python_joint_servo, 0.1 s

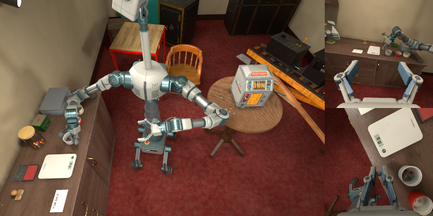R joints 28 63 -9 118 -121 100 41, 465 -430 148, 38 -9 -92, -24 -97 -1, 14. L joints 80 55 -66 121 -61 30 -21, 445 23 351, 19 -96 -20, -97 -21 9, 96. Torso joints 364. Base. Camera 974 250 1275, -61 -10 -79, -15 99 -1
right.servo_j([0.486, 1.105, -0.154, 2.057, -2.104, 1.749, 0.716])
right.gripper.move(0.014)
left.servo_j([1.400, 0.961, -1.150, 2.118, -1.067, 0.524, -0.372])
left.gripper.move(0.096)
torso.move(0.364)
base.move(0.000, 0.000, 0.000)

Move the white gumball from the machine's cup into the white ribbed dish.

right.servo_j([0.492, 1.103, -0.160, 2.055, -2.106, 1.754, 0.717])
right.gripper.move(0.012)
left.servo_j([1.398, 0.961, -1.149, 2.118, -1.066, 0.524, -0.374])
base.move(-0.011, 0.001, -0.058)
